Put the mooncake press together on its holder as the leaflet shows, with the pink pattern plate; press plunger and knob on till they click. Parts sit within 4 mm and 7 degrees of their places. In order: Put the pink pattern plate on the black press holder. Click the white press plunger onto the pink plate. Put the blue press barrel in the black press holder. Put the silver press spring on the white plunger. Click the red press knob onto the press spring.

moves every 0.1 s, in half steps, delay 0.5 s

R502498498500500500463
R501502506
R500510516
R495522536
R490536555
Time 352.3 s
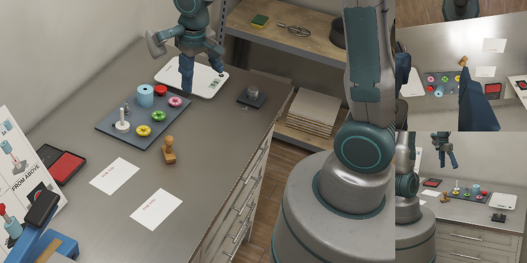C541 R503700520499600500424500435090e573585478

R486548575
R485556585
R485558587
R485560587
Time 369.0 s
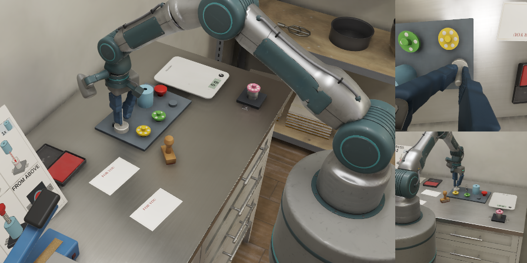C541 R455753548500600500424500435009e524635507

R599470544
R600472546
R602476546
R602478546
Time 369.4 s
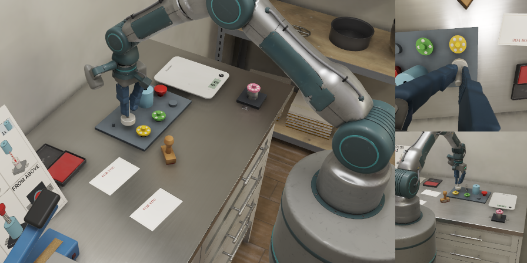C541 R464745553500600500424500435009e530627509

R602480544
R602482544
R602484544
R600486546
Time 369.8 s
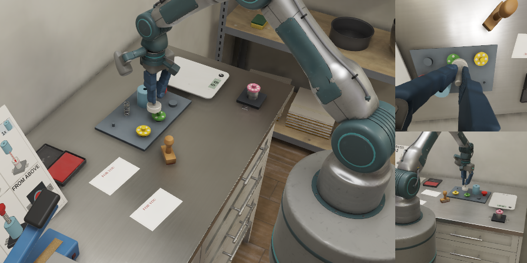C541 R484740562499600500424500435009e542617513

R600486546
R602488546
R602488544
R601490544
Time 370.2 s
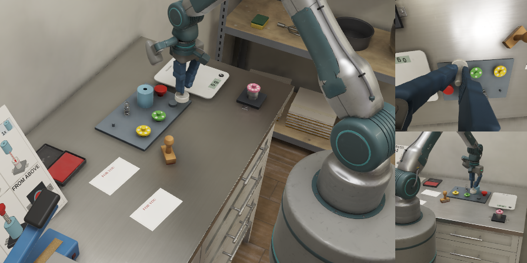C541 R505737572500600500424500435009e553611517

R601492544
R601494544
R597498543
R591500540
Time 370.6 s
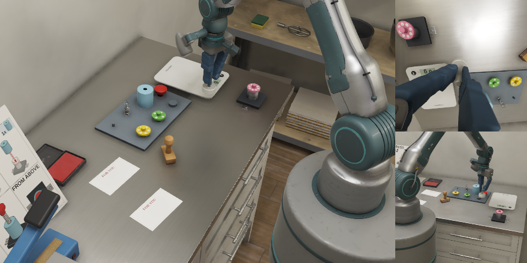C541 R525735582500600500424500435009e564608521

R576504532
R557508523
R532512513
R514514504
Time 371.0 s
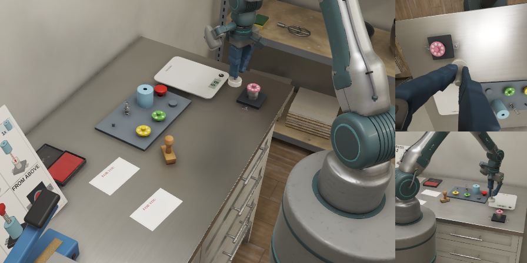C541 R546734591500600500424500435009e574607525

hold
R501502496
hold
hold
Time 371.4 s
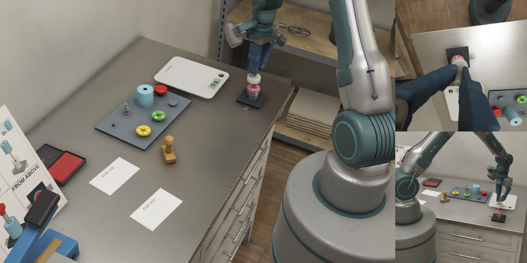C541 R558736597500600500424500435009e580609529

hold
hold
R498496498
R497496495
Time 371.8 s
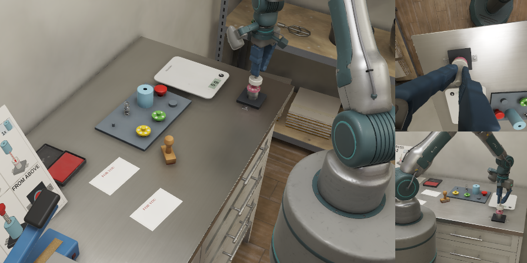C541 R559738597500600500424500435009e580609530

hold
R497498495
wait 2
R500502498
R500510498
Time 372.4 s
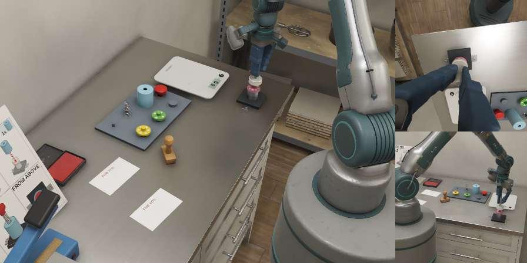C541 R558738597500600500424500435009e580609530

R500516498
R501516496
R501516496
R499516496
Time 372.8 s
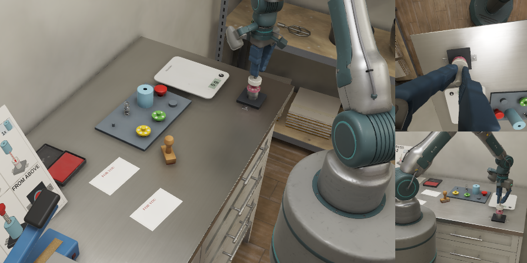C541 R558738597500600500424500435009e580609530

R498516498
R498514498
R500516498500500502500
R500514498
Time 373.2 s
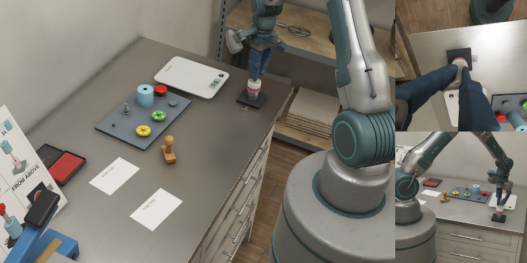C541 R558742597500600500424500435009e579611531

R498506498
R498500498
R499492496
R501488496
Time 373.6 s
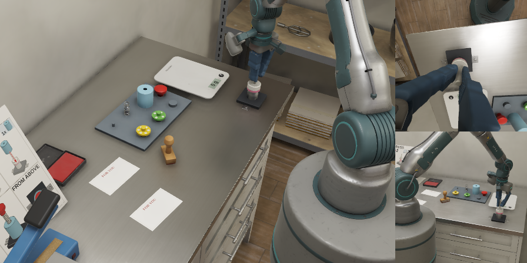C541 R558743597500600500424500435009e579612532

R501488496
R501492496
hold
hold
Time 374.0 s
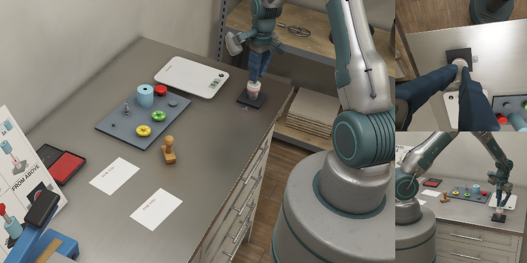C541 R558743597500600500424500435009e579612532

R500500498
R501504496
R501504496
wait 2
R498498498500500500510
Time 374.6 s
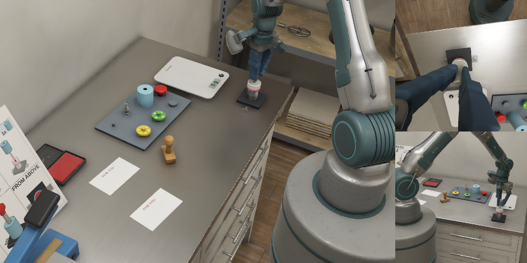C541 R558742597500600500424500435009e579611532

hold
hold
R501496496
hold
hold
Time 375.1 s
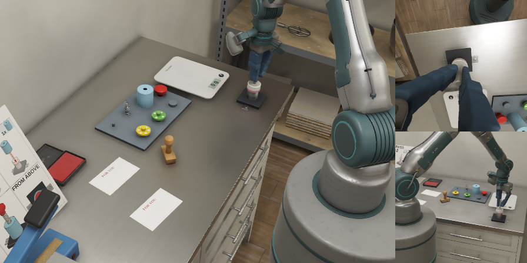C541 R558743597500600500424500435009e579612532

hold
R497488495500500500540
R495476493500500500540
R497456495502500500539
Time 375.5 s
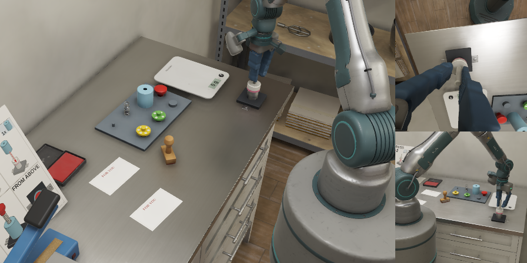C541 R558743597500600500424500435019e579612532

R499444496
R497444495
R491458495
R467470491
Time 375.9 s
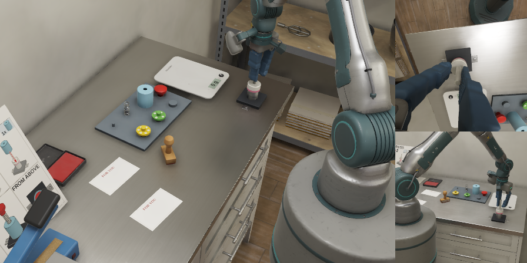C541 R558741597500600500424500435043e579611531

R439478487
R412484480
R398492476
R393496473
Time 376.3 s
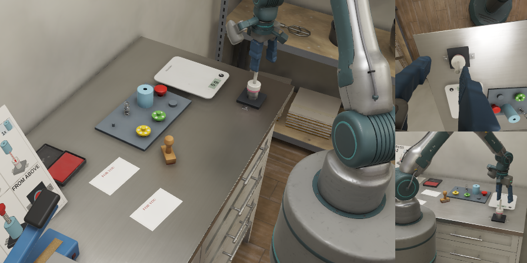C541 R557731596499600501424500435061e580606526

R392498475
R392502475
R392504475
R391506475
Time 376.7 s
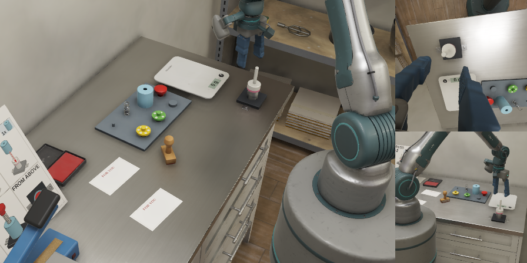C541 R541728593500600501424500435061e573606524

R391506475
R392510475
R394512476
R394516478
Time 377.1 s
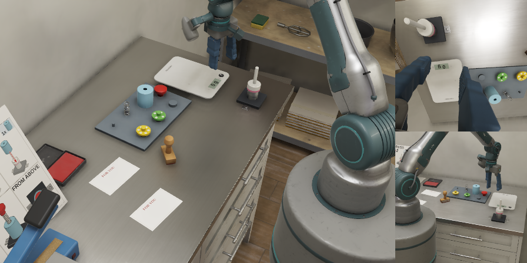C541 R519729589500600500424500435061e562610522

R394518478
R396522478
R404526477
R422532482
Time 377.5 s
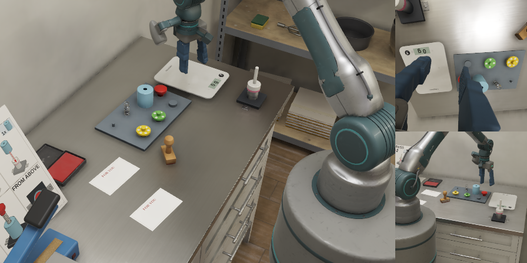C541 R496731584500600500424500435061e550618521

R441534487
R467530493
R488522496
R500510498
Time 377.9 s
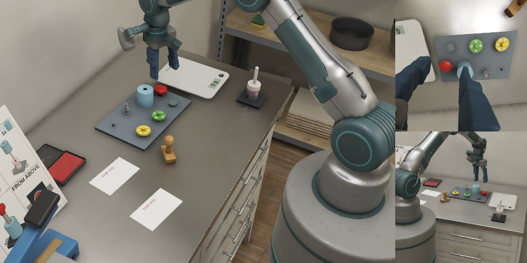C541 R474736579500600500424500435061e537629521

hold
R502498500500500500500
R502498500
hold
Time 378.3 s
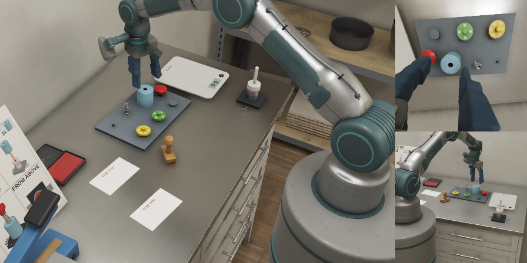C541 R466743578500600500424500435061e532638521

hold
hold
hold
hold
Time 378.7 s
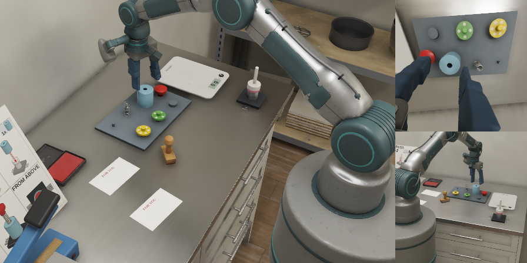C541 R466743578500600500424500435061e532638521

R506496501
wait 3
R503508496
R503522496
R502536498
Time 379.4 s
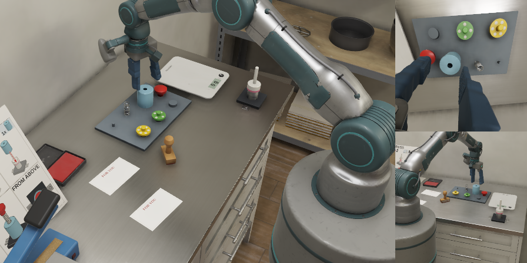C541 R466743578500600500424500435061e532638521

R502542500
R504536499
R504522499
R504508499
R502502498
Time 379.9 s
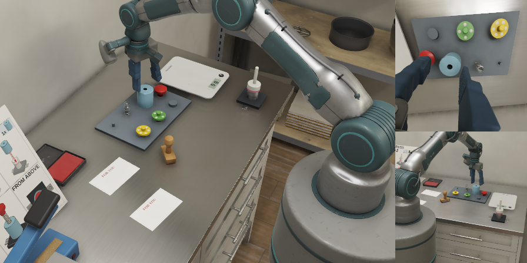C541 R466747578500600500424500435061e531640522

hold
hold
R502496500500498500482
hold
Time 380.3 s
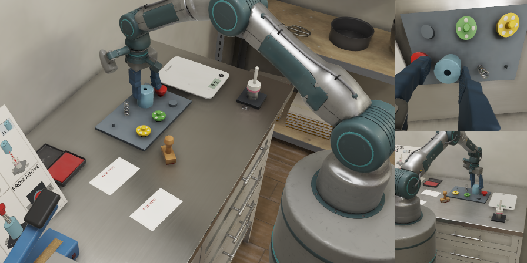C541 R466753578500600500424500435061e530643523

R504498499500500500500
hold
hold
R502498498
R502498498500500500492
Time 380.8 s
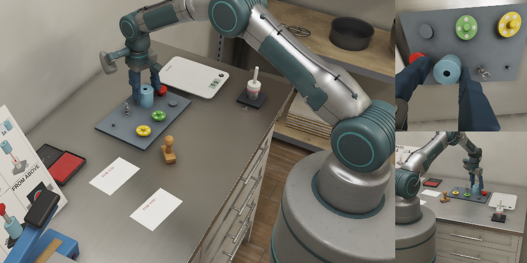C541 R466754578500600500425500434060e530644523

hold
hold
R502484498
R506466499
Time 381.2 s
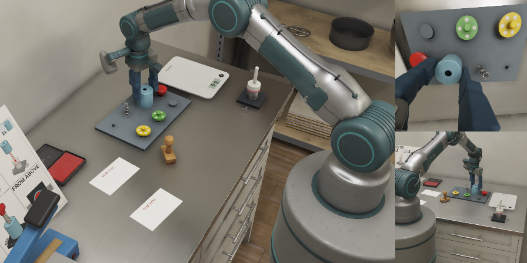C541 R466754578500600500424500435049e530643523

R518438503
R536420505
R559412511
R579418512
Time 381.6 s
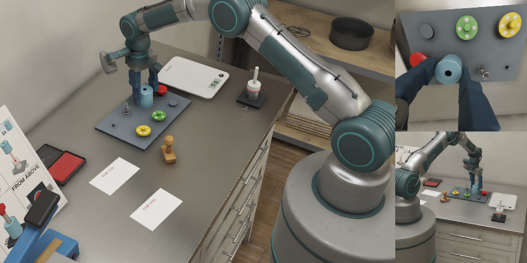C541 R466753578500600500424500435049e530643522

R593430516
R601438517
R604448518
R606454518
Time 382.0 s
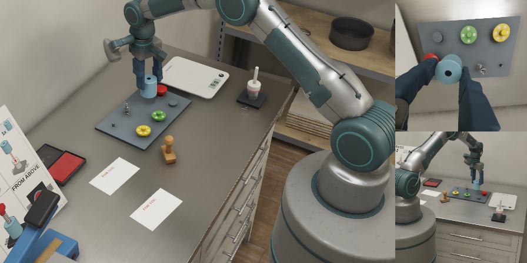C541 R472739579500600501424500435049e536631521

R608460519
R610464519
R613470517
R613474517
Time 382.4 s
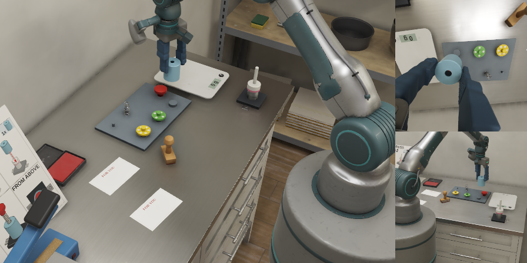C541 R492726583499600501424500435049e549617519

R612478519
R612482519
R612490519
R609496517
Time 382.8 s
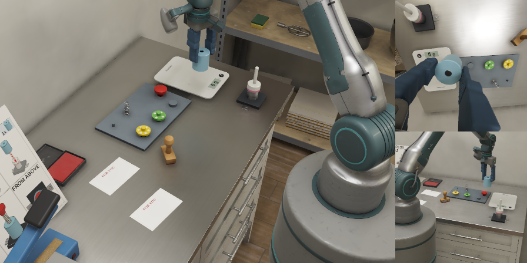C541 R514719587499600500424500434049e562607518

R597508515
R579516512
R549532508
R524544502
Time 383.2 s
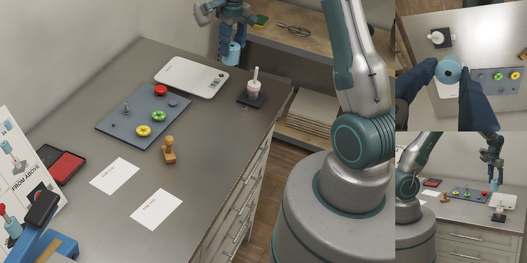C541 R537716591499600500424500435049e574602518

R507558497500500500500
R501562496
R499550496
R499532496
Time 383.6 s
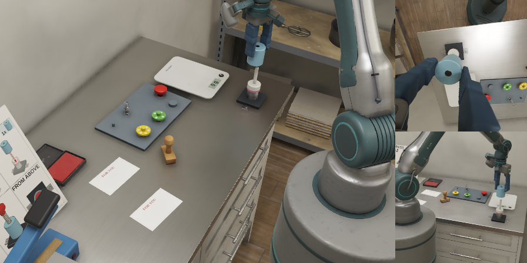C541 R554720595500600500424500435049e581601520

R501512496
hold
R500496498
hold
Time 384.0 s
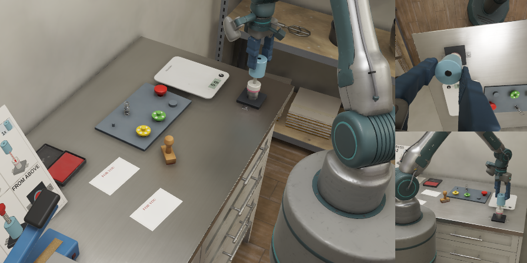C541 R555732595500600500424499435049e579606526

hold
hold
hold
R497498495
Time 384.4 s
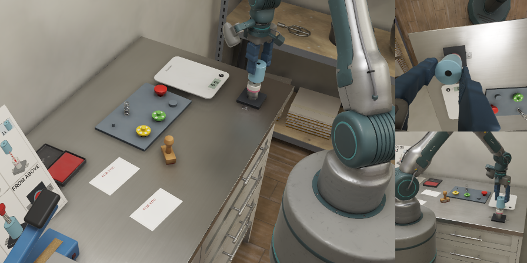C541 R555734595500600500424500435049e579607527

hold
hold
R501496496
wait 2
R499504496
R499512496
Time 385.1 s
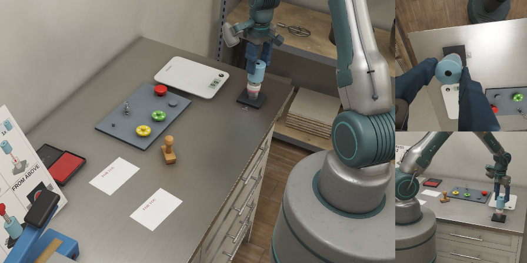C541 R554734595500600500424500435049e579607527

R499518496
R499520496
R501526496
R501532496
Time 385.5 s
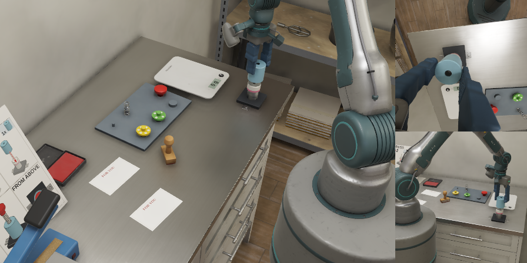C541 R554734594500600500424500435049e579607527

R500538498
R498542498
R501540496
R500532498
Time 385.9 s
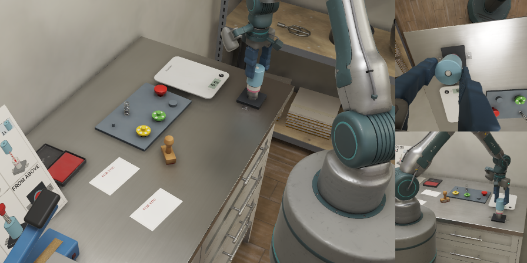C541 R554739594500600500424500435049e578609529

R501522496
R500512498
R501504496
hold
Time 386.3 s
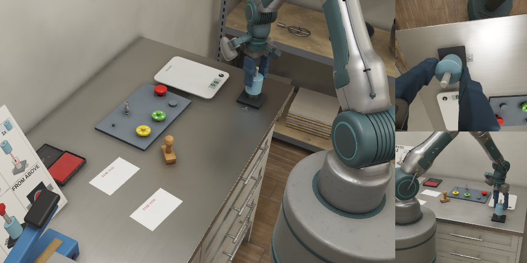C541 R554748594500600500424499435049e576614533

hold
hold
R498498498500500500510
hold
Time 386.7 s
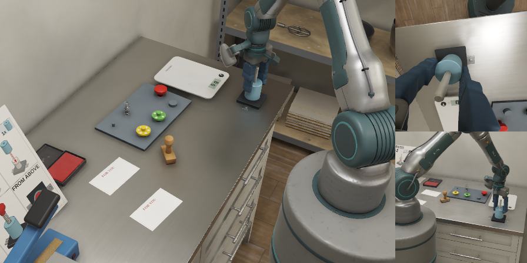C541 R554752594500600500424500435049e576616535

hold
hold
hold
hold
R499486496
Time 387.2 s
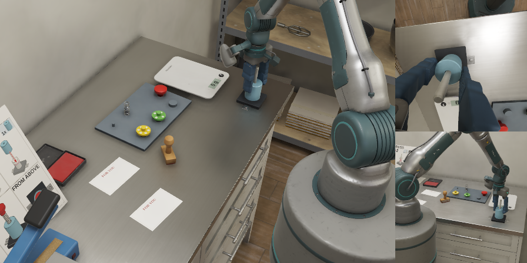C541 R554752594500600500424499435059e576616535

R497472493
R497444493
R495420493
R485402494
R469398489
R440412481
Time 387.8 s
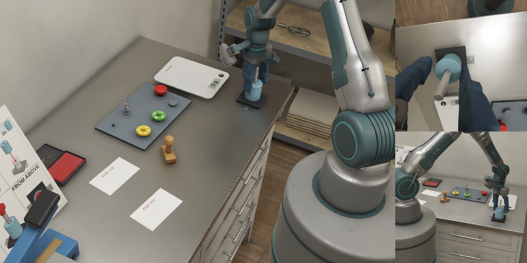C541 R554750594500600500424500435059e576614533

R417432473
R400458468
R391474469
R388492467500500500500
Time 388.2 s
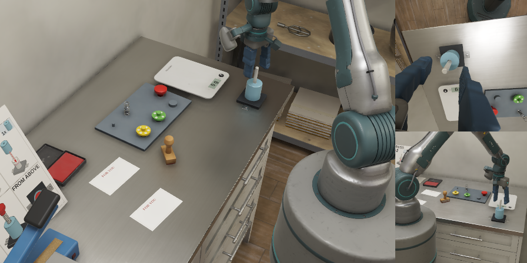C541 R551732593499600500424500435059e577605525

R388502465
R390510465
R392514467
R392522467
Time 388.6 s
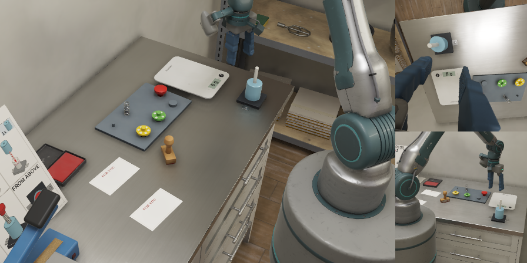C541 R532722587500600500424500435059e570603518

R392526467
R394530467
R396532468
R398536468
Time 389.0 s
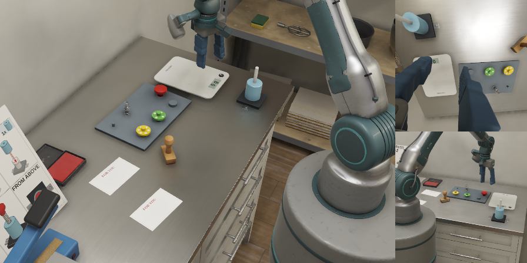C541 R509724581500600500424500435059e558608517

R398538468
R401542471
R407544474
R422544478
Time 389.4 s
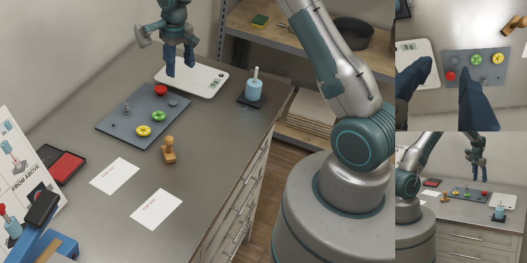C541 R486730574501600500424500435059e545617516

R440540481
R465532489
R486522496
R500510500
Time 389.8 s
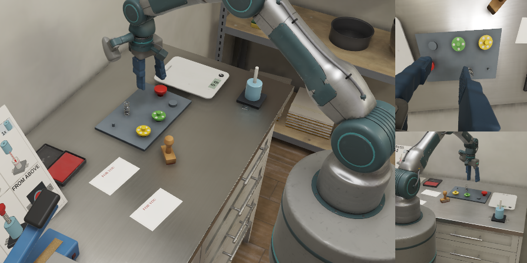C541 R465739568501600500424500435059e532631515

hold
R502498500500500500500
R502496500
hold
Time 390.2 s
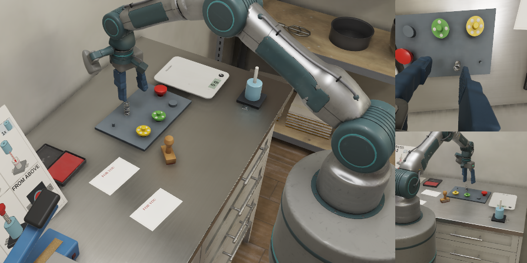C541 R456746565500600500424500435059e526640515

hold
hold
hold
R506498501
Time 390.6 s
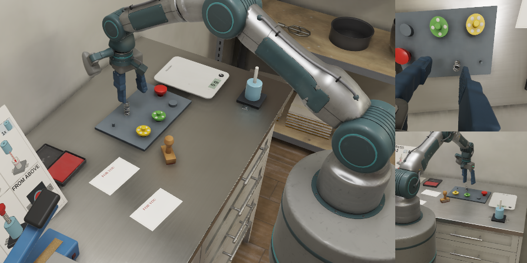C541 R456747565500600500424500435059e526640515

hold
R506496501
hold
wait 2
R500510498500500500469
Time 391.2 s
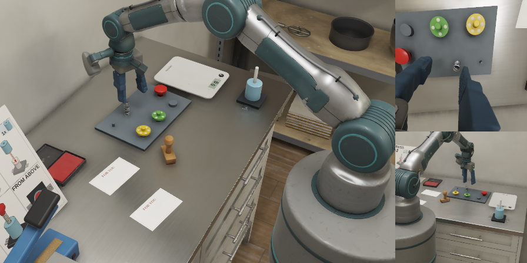C541 R457747566500600500424500435059e526640515

R496524497
R498540498
R500546500
R504540499
R504524501
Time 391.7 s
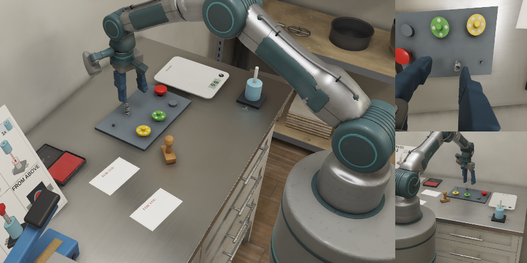C541 R456748566500600500424500435058e526640515

R504510499
hold
hold
hold
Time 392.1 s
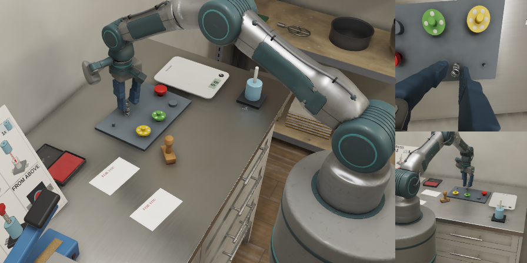C541 R456757565501600500424500435028e524646517

R504496501500500500484
hold
hold
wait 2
R502496498
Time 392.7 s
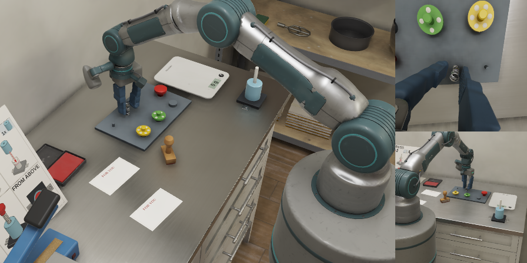C541 R456758565500600500424500435028e524647517

R502496498502500502494
hold
R502496498500500500500
hold
